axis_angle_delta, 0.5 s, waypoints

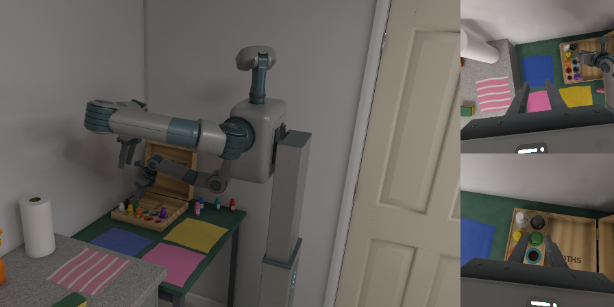R 726 -164 102, 44 0 -90, -2 -100 -1, 42. L 591 125 431, 26 0 -97, -1 -100 0, 42. Base. Camera -364 1467 1073, 31 -89 -34, -93 -35 6

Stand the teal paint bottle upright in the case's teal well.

right position: -19.7 -7.4 2.1; rotation: -0.01 0.03 -1.00 27.1
left position: 0.0 0.0 0.0
base: 0.0 0.0 0.0
